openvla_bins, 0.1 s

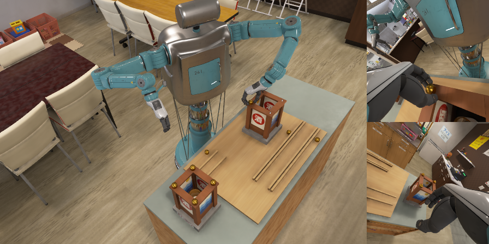R -91 12 1304, 10 68 72, 42 63 -65, 46, tips 15 16 124, 21 77 125, 5 77 125. L 367 -111 1500, 10 68 73, 99 -15 0, 28, tips 16 -26 124, 24 -69 125, 6 -69 125. Base. Camera 2101, -10 -68 -73

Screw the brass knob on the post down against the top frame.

128 128 128 128 128 128 122 128 128 128 128 128 128 128 128 128 129 129 128 124 104 103 53 128 128 128 128 128 128 128 128 128 128 128 128
